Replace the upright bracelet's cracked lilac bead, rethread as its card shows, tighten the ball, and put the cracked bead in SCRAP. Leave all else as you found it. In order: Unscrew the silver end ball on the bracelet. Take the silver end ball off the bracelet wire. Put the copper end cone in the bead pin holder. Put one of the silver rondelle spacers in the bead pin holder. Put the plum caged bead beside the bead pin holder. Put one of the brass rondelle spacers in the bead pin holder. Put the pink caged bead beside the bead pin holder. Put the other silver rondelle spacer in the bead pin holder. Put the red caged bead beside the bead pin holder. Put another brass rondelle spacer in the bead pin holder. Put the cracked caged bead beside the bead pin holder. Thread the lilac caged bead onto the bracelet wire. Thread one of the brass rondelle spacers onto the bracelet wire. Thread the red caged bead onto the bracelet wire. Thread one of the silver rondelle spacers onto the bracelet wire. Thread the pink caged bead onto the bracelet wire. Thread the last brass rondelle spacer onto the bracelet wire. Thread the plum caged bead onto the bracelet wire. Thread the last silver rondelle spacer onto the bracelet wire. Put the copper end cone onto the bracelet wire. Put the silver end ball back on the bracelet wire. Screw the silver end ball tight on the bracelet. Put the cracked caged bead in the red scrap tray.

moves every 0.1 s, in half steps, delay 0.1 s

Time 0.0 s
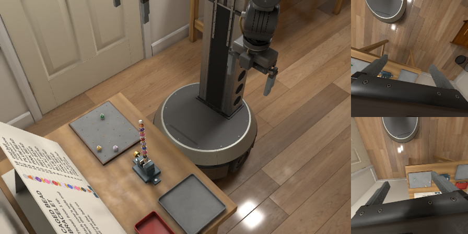C550 R467676494500600500574500432110e453571550 L550696441500600500574500432110e601592445

hold
B504500504
B516500516
B531501531
L497504494 B544502545
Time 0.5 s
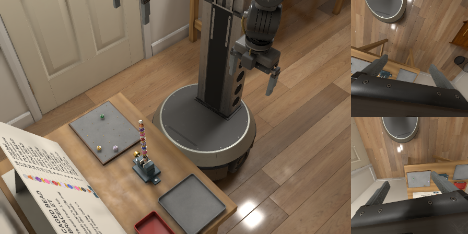C550 R467675490500600499575500434110e452571546 L552695440500600500576500435110e602592444

R496506485 B553503554
L501504492 B560503559
B559503558
B555503555
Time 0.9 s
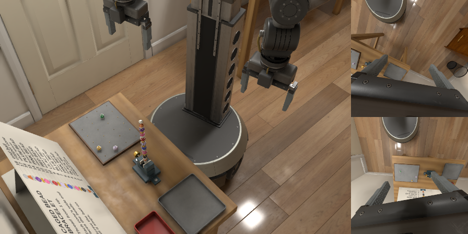C550 R468676464500600500584500445110e446571517 L559696426500600500584500446110e609592438

B546502547
B534501533
L499498504 B518501517
hold
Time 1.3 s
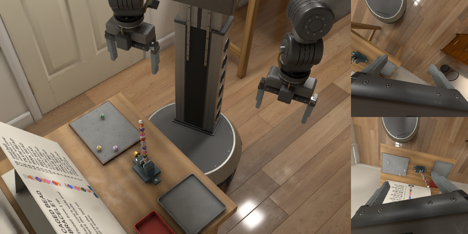C550 R473677438500600501591500458110e443571489 L568696414500600501591500458110e616592434

R498496512 L497494510
hold
hold
hold
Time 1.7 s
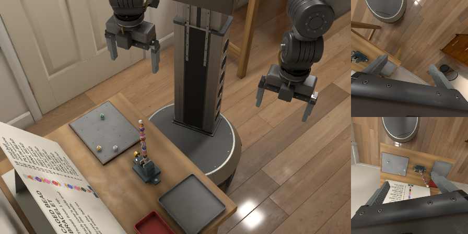C550 R473676440500600500591500458110e443571487 L568695415500600500591500458110e616592433

L501504494
hold
hold
hold
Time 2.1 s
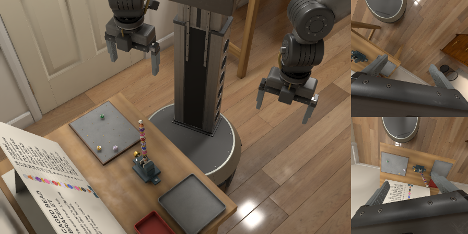C550 R473676439500600500591500458110e443571487 L568696414500600500591500458110e616592433

hold
hold
hold
L504498499
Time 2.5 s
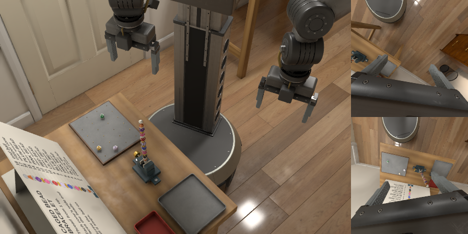C550 R473676439500600500591500458110e443571488 L568696414500600500591500458110e616592433

L510496499
L514494498498502502500
L517492496498504502500e520500515
L523492497498504502500e522496519
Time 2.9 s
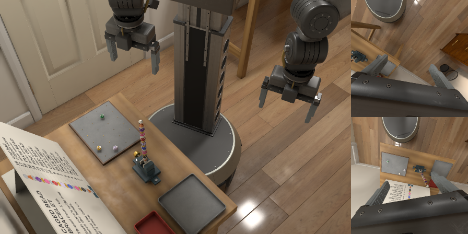C550 R473676439500600500591500458110e443571488 L570695414499600499591500457110e618593435

L525492495497504504500e525496524
L527494498497506504500e531504525
L531494498499506504500e535506527
L532494501499508506500e538508532
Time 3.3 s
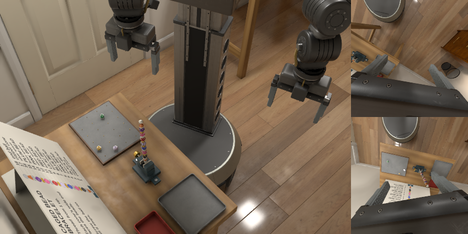C550 R473676439500600500591500458110e443571487 L575694413497600498589502454110e624593439

L532494501497510506500e542510534
L532496502497510508500e541516536
L532500504499512508500e543520536
L527504506499514510500e545526537
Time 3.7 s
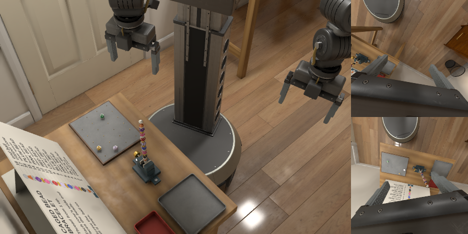C550 R473676439500600500591500458110e443571488 L582693413491600497585506448110e632595446

L523506509498516512500e544532534
L517510510498518514500e544538534
L510514512496522514500
L502520512496524516500
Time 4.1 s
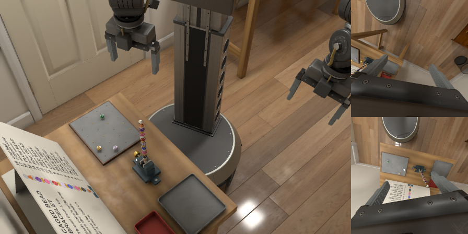C550 R473676439500600500591500458110e443571487 L586695415482598498577513438110e641602454

L494522513496526518500e535558525
L484524514495530520500e530566518
L474524514495534522500e523568511
L464524513493538521500e520574505
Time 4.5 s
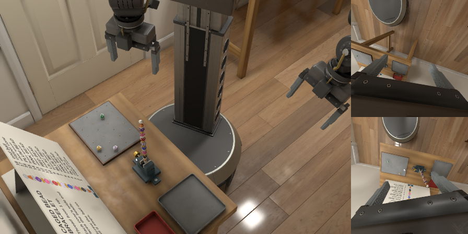C550 R473676439500600500591500458110e443571488 L585699418468595499561520423110e649614459

L454524512491540523500e508574497
L444524510491544523500e504572486
L436520511489548523500e495568477
L428516510485550522500e490568472
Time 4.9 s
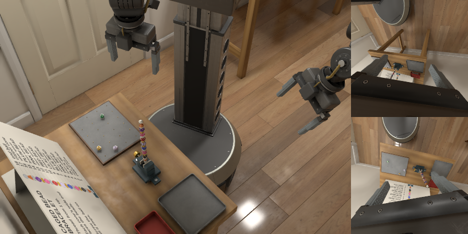C550 R473676439500600500591500458110e443571488 L575704420454588506531522408110e651629459

Re500500498 L422510509483552524500e481562465
L418506509481556524500e472556456
L412500510477562523500e463544446
L410496511475562523500e456534439
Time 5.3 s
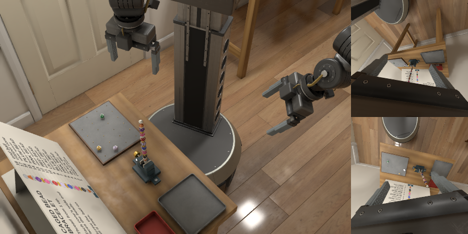C550 R473676439500600500591500458110e443571487 L559706422444581515491512401110e648641452

L416490508473560520500e455524445
L422486509471562518500e446514436
L428484510472562514500e442504437
L434482511470562512500e439488435
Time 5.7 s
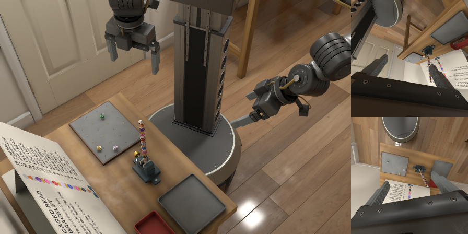C550 R473676439500600500591500458110e443571488 L542704424442577525449489415110e638647440

L440480508470562512500e440474441
L447478507468562510500e437466443
L455476504469560508500e439460449
L465478501467556503500e444448456
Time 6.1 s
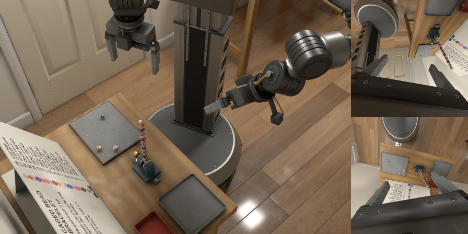C550 R473676439500600500591500458110e443571488 L530700426449580533419469449110e625643427

L472476496467556501500e445438460
L479476493468554499500e442430470
L487474490470550496500e445430476
L494474487473548494500e450426483
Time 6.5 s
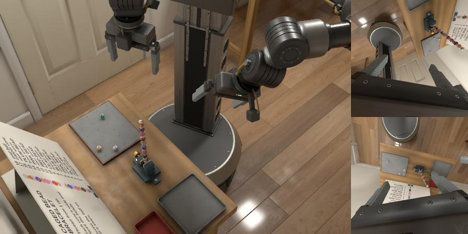C550 R473676439500600500591500458110e443571488 L525696425459586532409461487110e613631419

L500474484473546492500e453426489
L505472478473542492500e460426496
L507470477475538490500e459424502
L512470475477536491500e467428507
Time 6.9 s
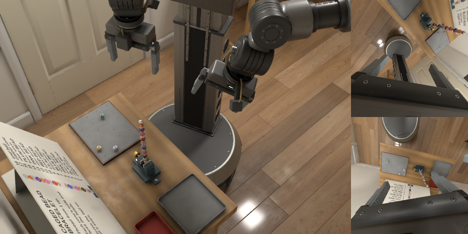C550 R473676439500600500591500458110e443571488 L525690421475594524410468529110e604616417

L516468476477532489500e468430512
L517468476479530489500e471432516
L517468476482526487500e473438516
L517470476483522490500e477446519
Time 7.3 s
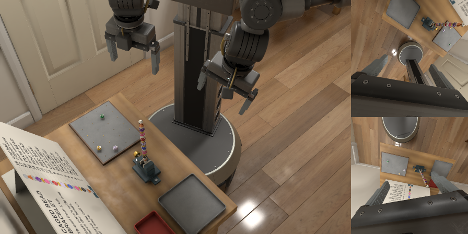C550 R473676439500600500591500458110e443571487 L528683415487598514417481553110e597601419

L519472478485520490500e481450520
L519474480487518490500e483454520
L516474484489514490500e485460518
L514478486491512493500e488468516
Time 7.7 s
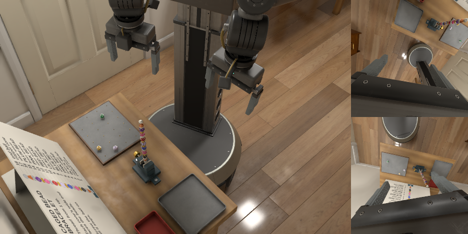C550 R473676439500600500591500458110e443571488 L532678412494600506424491564110e593591423

L512482488493510493500e490474513
L509486491495506495500e492480511
L507490495496504497500
L503494496496502497500
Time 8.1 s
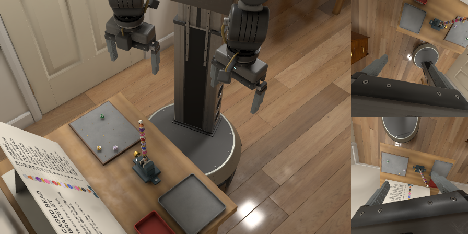C550 R473676439500600500591500458110e443571488 L535674409499600501428499570110e591585426

hold
L500498500500500500500
hold
hold
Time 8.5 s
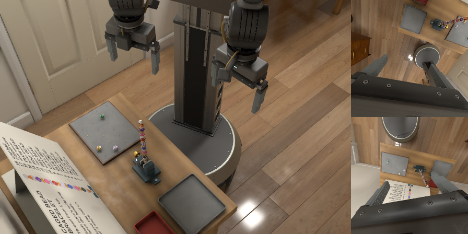C550 R473676439500600500591500458110e443571488 L535674408500600500429500570110e591584427

R500500500500500500460 L498502502500502500460
R498506502498506500460 L494502501500506500460
R492514503498514498460 L484504502500514500460
R483530508497530495460 L465508501500532500500e470508486
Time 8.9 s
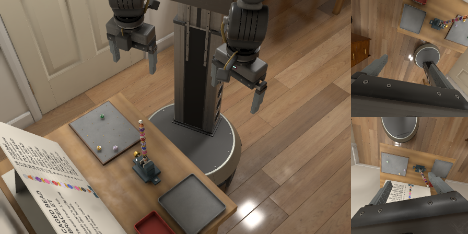C550 R473677439500600499590500456089e443571487 L534674409500600500431500573103e591584426

R472546510493548493460e438530483 L447512501500550500460e455516477
R459568516491566489460e408550477 L425518502500570500460
R451584519490578484472e396566475 L407522503500584500460
R447592521492584483500e386586478 L394526505498592500460
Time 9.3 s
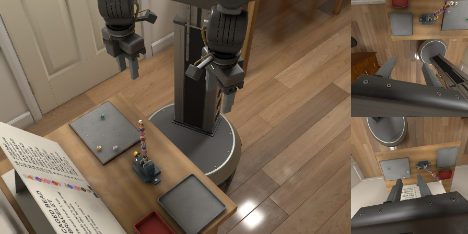C550 R467688442505600494567492426032e431578484 L522677409500600500465500594062e582586423

R444596522493586481500 L390526507498594500470
R446596525495586477500 L392526507500594500500
R448596523495586475500e386612506 L392526505500594502500
R448596523498588473500e378636519 L396528504500596502500
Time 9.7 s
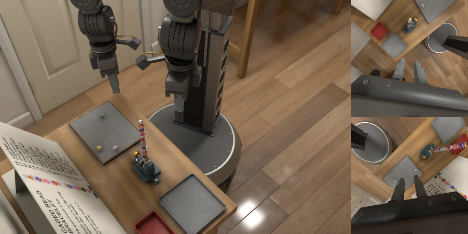C550 R457705446512598485518483403025e409596481 L503682410501600500522500597025e559587421

R444598524500586472500e384638536 L402526504500592500500
R442596522502582470500 L417520504500578500500
R448592523502578468500 L435514505500562502500
R457580520502568472500 L459508502500542502500
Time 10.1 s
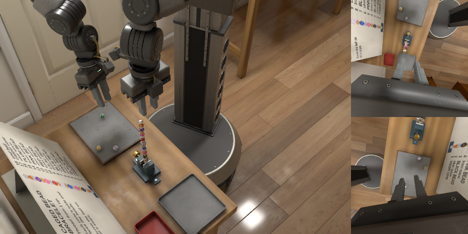C550 R446726450520595476456486411025e386623487 L483687410501600500576499565025e538590424

R463568517501554476500e438596568 L482504501498524502500
R472550512502536484500e458574555 L494502499500510502500
R482534510501522490500
R492514503 L500500500500500500500
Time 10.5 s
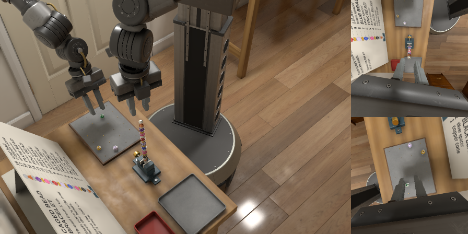C550 R437741454525592468422499437025e373642499 L476688411500600500588500547025e533591426

hold
L502500500
hold
hold
R500500500 L500504500500502500500
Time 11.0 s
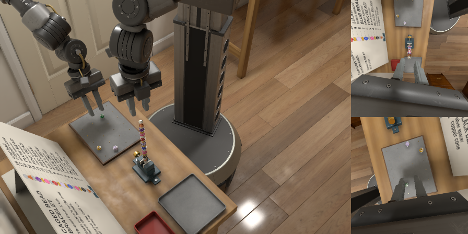C550 R436742454525591467420500439025e372644501 L477688411500600500588500547025e532591426

L500508500500506500500
L502520498500512500500
L503528496500516500500e500528486
L501536496500522500500
